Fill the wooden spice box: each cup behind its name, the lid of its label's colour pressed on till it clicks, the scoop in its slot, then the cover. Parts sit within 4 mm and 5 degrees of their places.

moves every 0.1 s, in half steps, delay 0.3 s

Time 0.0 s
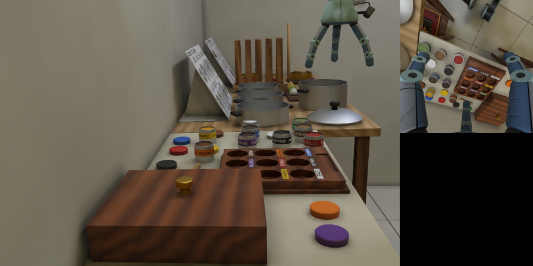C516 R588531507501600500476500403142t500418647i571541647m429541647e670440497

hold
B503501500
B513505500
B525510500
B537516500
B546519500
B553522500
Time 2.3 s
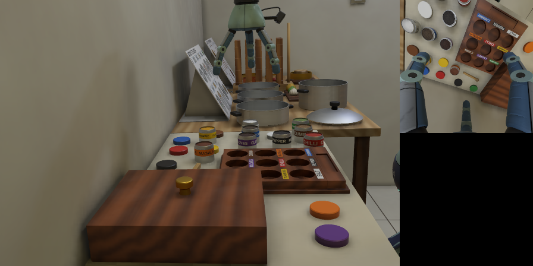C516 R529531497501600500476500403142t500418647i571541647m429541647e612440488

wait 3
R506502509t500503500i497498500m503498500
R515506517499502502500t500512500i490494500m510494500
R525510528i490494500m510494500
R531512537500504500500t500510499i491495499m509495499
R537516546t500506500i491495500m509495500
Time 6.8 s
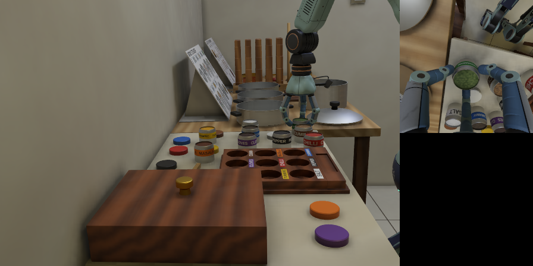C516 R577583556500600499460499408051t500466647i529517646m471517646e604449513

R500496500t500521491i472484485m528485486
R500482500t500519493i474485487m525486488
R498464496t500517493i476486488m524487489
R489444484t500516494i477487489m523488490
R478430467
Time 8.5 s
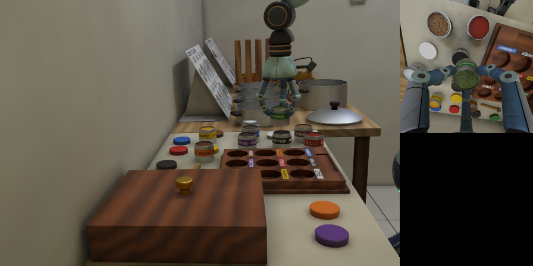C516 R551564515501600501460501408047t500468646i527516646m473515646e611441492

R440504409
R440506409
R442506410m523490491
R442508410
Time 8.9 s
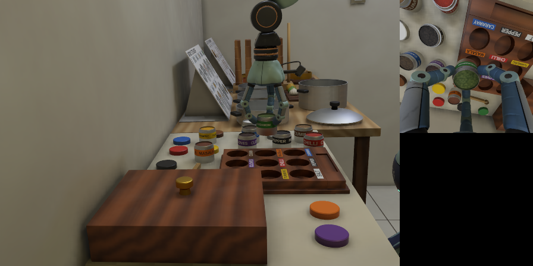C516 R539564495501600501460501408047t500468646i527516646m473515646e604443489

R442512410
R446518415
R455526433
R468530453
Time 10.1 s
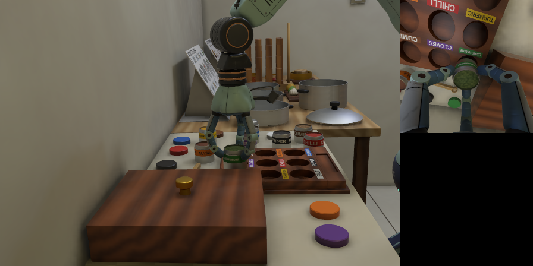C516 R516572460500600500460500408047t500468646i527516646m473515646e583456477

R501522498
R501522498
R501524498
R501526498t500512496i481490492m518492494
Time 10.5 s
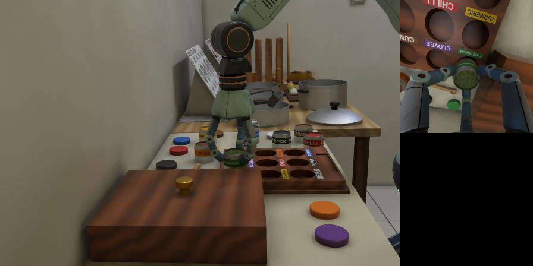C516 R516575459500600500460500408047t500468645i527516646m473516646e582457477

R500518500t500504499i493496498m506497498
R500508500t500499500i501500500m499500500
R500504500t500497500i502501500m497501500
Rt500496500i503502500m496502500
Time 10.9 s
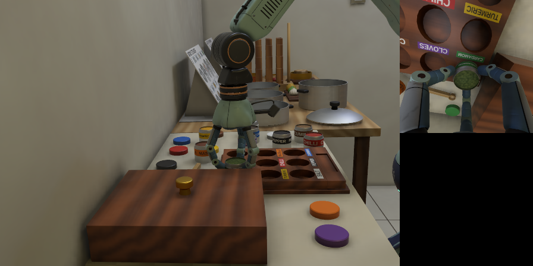C516 R516581459500600500460500408048t500468645i528516646m473516646e580459476

hold
Rt500499500m497502500
Rt500499500i502501500
Rt500498500
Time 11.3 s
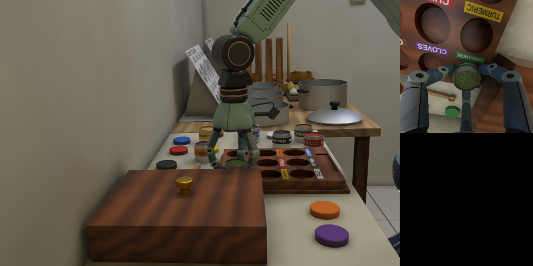C516 R516581459500600500460500408054t500465646i530517646m470517646e579460476

R500496500t500498501i502501501
R501484503m499501501
R502470508500502500500t500496500i504502500m496502500
R505456525500506500500t500497500i503502500
R511450545500508500500
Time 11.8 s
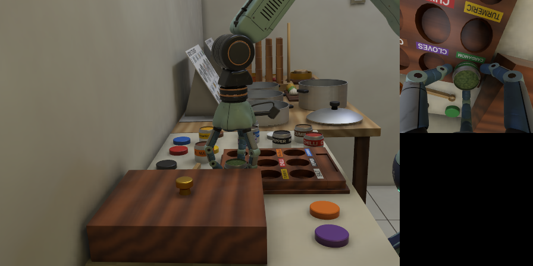C516 R516581459500600500460500408060t500462646i533519646m467519646e579460476

R517454570500510500500m499501500
R521466585500514500500
R522478595500516500500
R523488598501514498500
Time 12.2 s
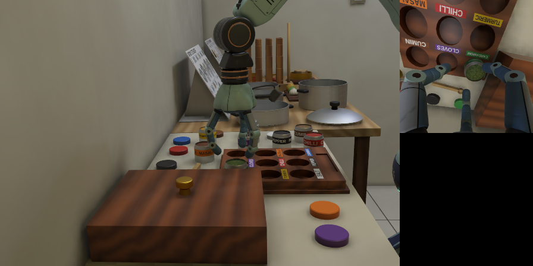C516 R517572465500600500457500410067t500459646i536521647m464521646e585455479

R523494598501516498500
R523498598501516498500
R524502599500516500500
R524504599502516501500
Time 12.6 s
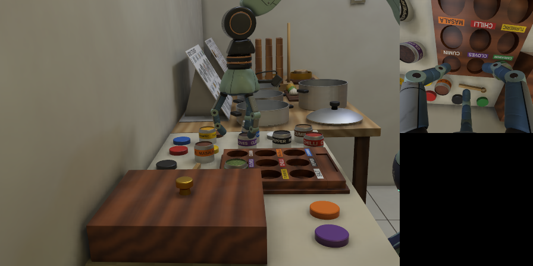C516 R522567484500600500448500415068t500458646i536521647m464521646e591450486

R522508595503516499500
R518512586501514498500
R514520566501510498500
R511524545502506501500
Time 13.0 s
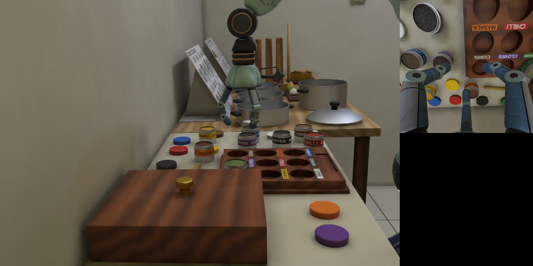C516 R528567509499600499436499423068t500458646i536521647m464521646e594449493

R505522522502504501500
R500514507
hold
hold
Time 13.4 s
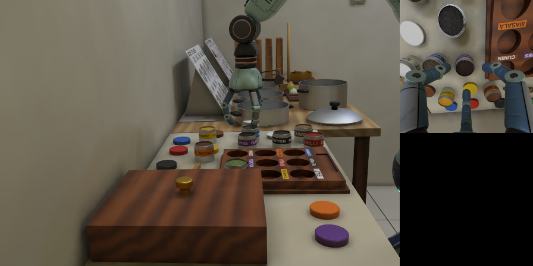C516 R531572522500600499431499428068t500458646i536521647m464521646e593451499

R501500498
hold
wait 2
R500514500
R500528500
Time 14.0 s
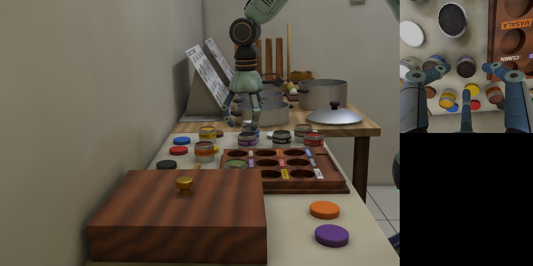C516 R531573522500600500431500428068t500458646i536521647m464521646e592452499

R500538500
R500542500t500506500i495497500m505497500
R500534500t500503500i496498500m504498500
R501522498t500514497i481489495m518489495
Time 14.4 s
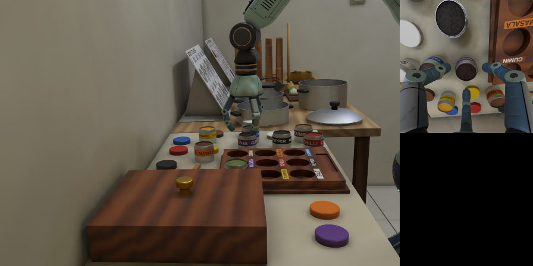C516 R531577522500600500431500428068t500458646i536521647m464521646e590453500

R500510500t500505500i496497500m504498500
Rt500503501i498499501m499501501
Rt500510497i486493495m513493496
Rt500523490i470483484m530483485
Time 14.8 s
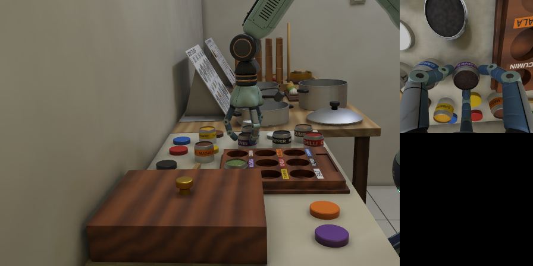C516 R531583522500600500431500428053t500465646i529517646m471517645e586456501

Rt500528487i465480478m535479479
Rt500524490i469482482m531482483
R501496498t500521492i472484486m528484486
R499482497t500519492i474485487m526485487
R498466492500498500500t500519493i475486488m525485488
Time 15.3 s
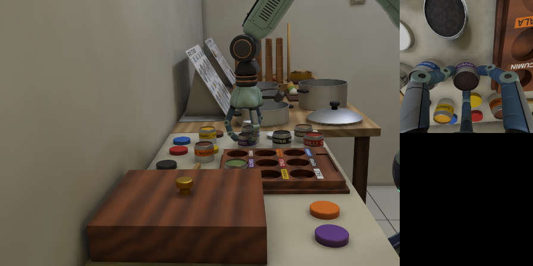C516 R531583522500600500431500428047t500469645i527515645m472516646e586456501

R495450475500496500500t500518493i476486488
R487440454500492500500m524486489
R479448429500488500500t500517494i476487489
R475464410501484498500
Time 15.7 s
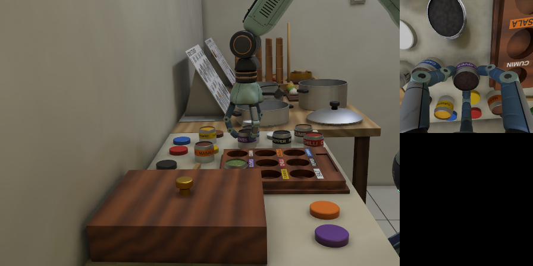C516 R531580521500600500431500427047t500469645i526515645m472516646e588454500

R473482402500482500500
R471494398498482499500i477487489m524487489
R472502399498484499500
R474508404498484499500m523487490
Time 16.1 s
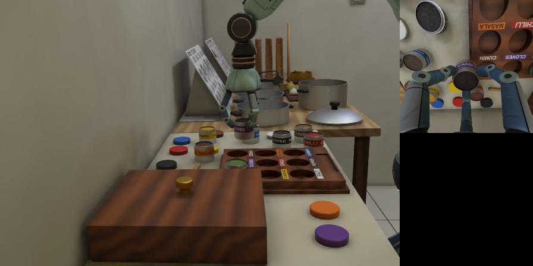C516 R527569507500600501438500422047t500468646i526515645m472516646e593450493

R479514422499486502500
R485518445499490502500
R491516473
R498514492
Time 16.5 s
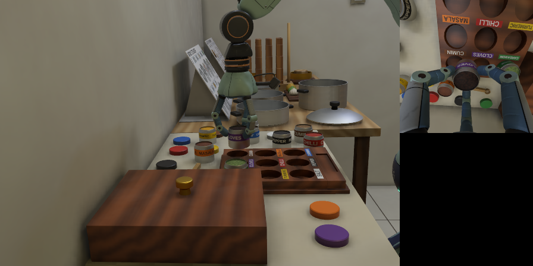C516 R521569485501600501448501414047t500468646i527515645m472516646e589452486

R500508500
hold
hold
hold
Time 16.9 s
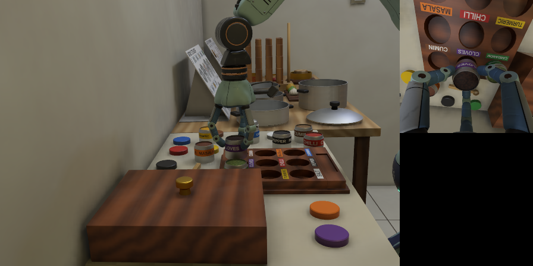C516 R518572477500600501452501412047t500468646i527515645m472516646e586454484

R500508500
R500518500
R500522500
R501522498
R501524498
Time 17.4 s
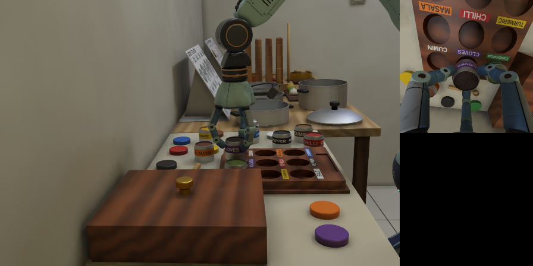C516 R518573477500600500452500412047t500468646i527515645m472516646e585454484

R500524500t500513496i482491493m518491494
R499518502t500504499i494497498m506497498
R500508500t500499500i501500500m499500500
Rt500497500i503501500m498501500
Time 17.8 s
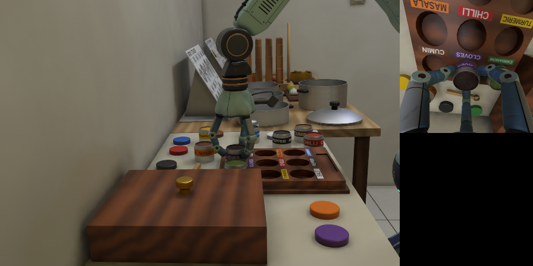C516 R519579477500600500452500412047t500468646i527515645m472516646e583457483

R500502500t500496500i503502500m497502500
hold
Ri503502500
Rt500499500m498501500
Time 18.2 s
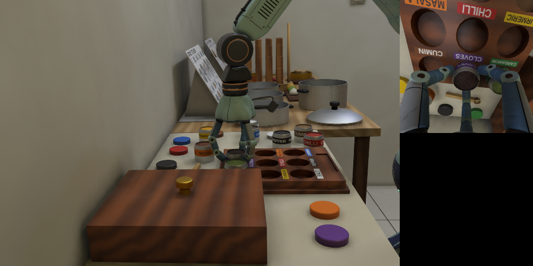C516 R519581477500600500452500412052t500466646i529516646m470517646e581458483

Rt500498500i502501500
R502498501i502501501
R502484501m499500501
R506468506t500496501i504502501m497502501
R519452519i503502500
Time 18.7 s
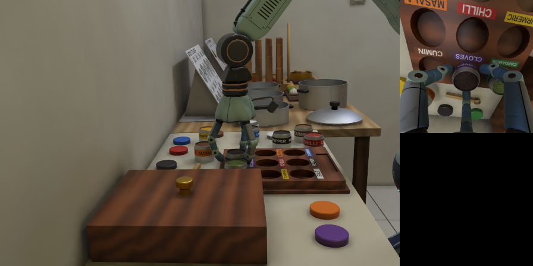C516 R519581477500600500452500412060t500462646i532519646m467519646e581458483

R535446537
R555458555t500499500
R565476568m499500500
R571490574
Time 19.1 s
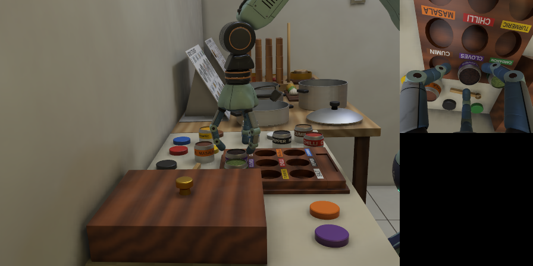C516 R521573480500600500452500412067t500458647i536521647m465521647e586454484

R574496577
R574498577
R574500577
R573502578
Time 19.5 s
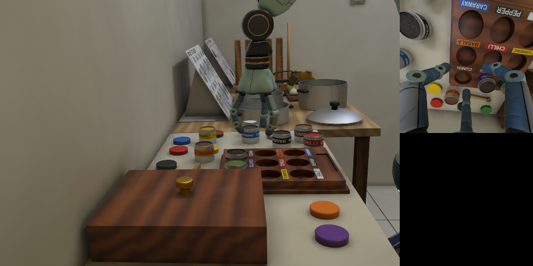C516 R534568493499600500452500412068t500458647i536521647m464521647e598446489

R573502578
R573502575
R573502575
R571504574
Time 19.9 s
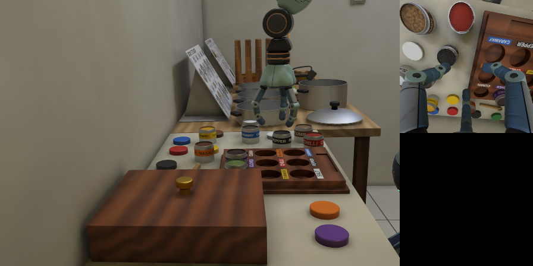C516 R550568510499600499452499412068t500458647i536521647m464521647e608442492

R568506572
R555512559
R538516541
R519516522
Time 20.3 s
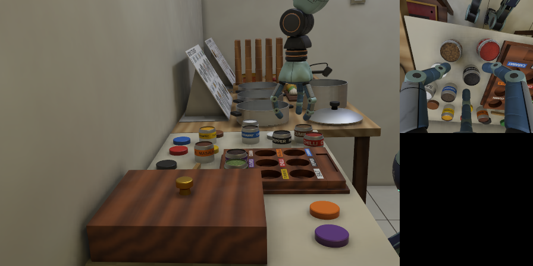C516 R568569529499600499452499412068t500458647i536521647m464521647e614440494

R506514506
hold
R500502500
hold
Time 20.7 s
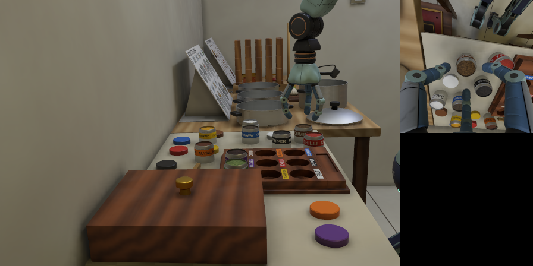C516 R575572536499600499452499412068t500458647i536521647m464521647e614441497

hold
R499514502
R500528500
R500538500
R500542500t500506500i495497500m505497500
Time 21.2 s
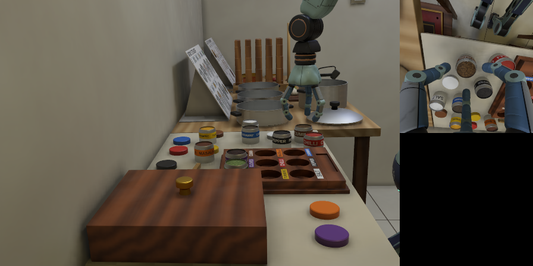C516 R575573536500600500452500412068t500458647i536521647m464521647e613441498

R500536500t500511500i491495500
R500522500t500505500i495497500m505497500
R501510498t500505500i496497500m505497500
Ri499499499m502499499
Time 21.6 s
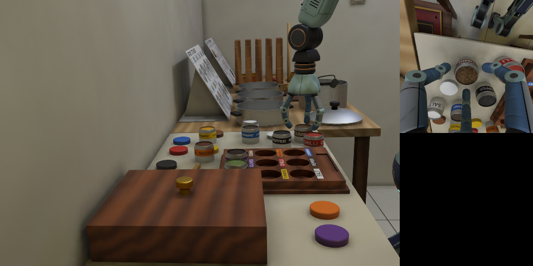C516 R575579536500600500452500412068t500458647i536521647m464521647e607444502

Rt500512497i487492496m513493496
Rt500520492i476487489m523487489
Rt500521491i475486488m525485488
Rt500517494i479488491m520488491
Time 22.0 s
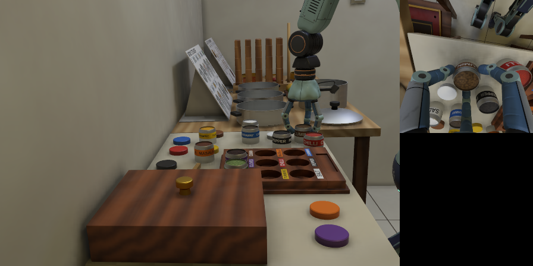C516 R575583536500600500452500412052t500467647i530517647m470517647e605445504

R500496500t500513495i482490493m517489493
R498482499t500512496i483490494m516490494
R493466496i484491494m515490494
R479450484m515491494
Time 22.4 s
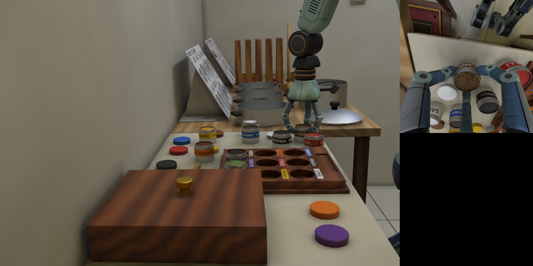C516 R575583536500600500452500412047t500470646i527516646m472517646e605445504

R464440472t500512496
R443446459i485491494
R428460449
R418474442
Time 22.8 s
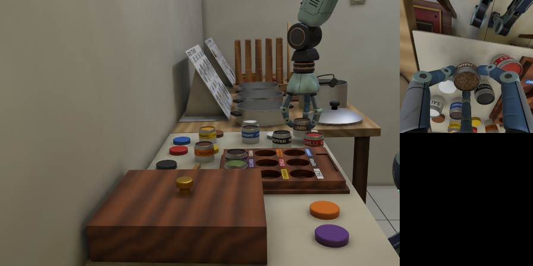C516 R573577534500600500452500412048t500469646i527516646m472516646e610443500

R414484437
R414494435
R415498436
R414502437
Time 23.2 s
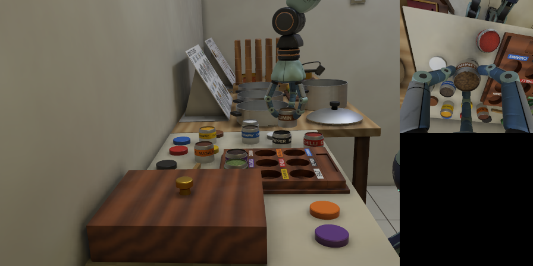C516 R558567524500600501452501412048t500469646i528516646m472517646e611441494

R414504437
R416510439
R421514442
R437520454
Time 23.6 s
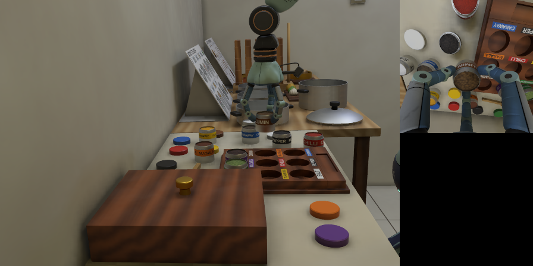C516 R540566510501600501452501412048t500469646i528516646m472517646e602445493

R456526469
R478522483i484492494
R493514496
R500506500
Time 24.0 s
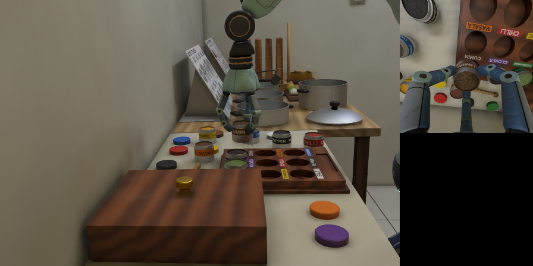C516 R523569498501600501452501412048t500469646i528516646m472517646e591451491

hold
hold
R502510501
R502520501
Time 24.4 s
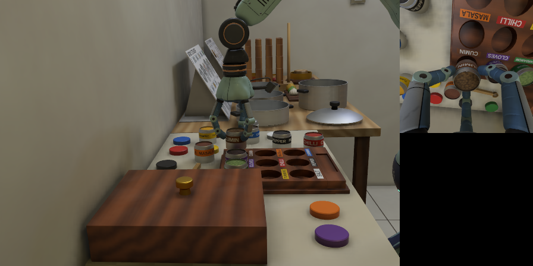C516 R520573496500600500452500412048t500469646i527516646m472516646e587453490

R502524501
R502524501
R502524501
R500524500t500509497i488494496m512493496
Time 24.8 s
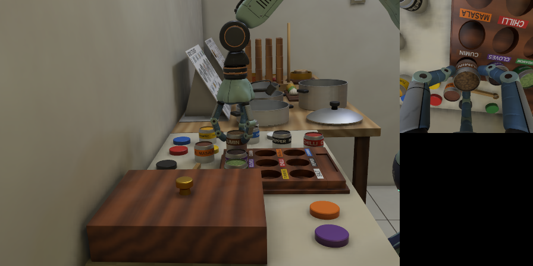C516 R521575496500600500452500412048t500469646i527516646m472516646e586454490

R500518500t500503499i496498499m504498499
R500508500t500499500i501500500m499500500
R500502500t500497500i503502500m497501500
Rt500495500i504502500m496502500
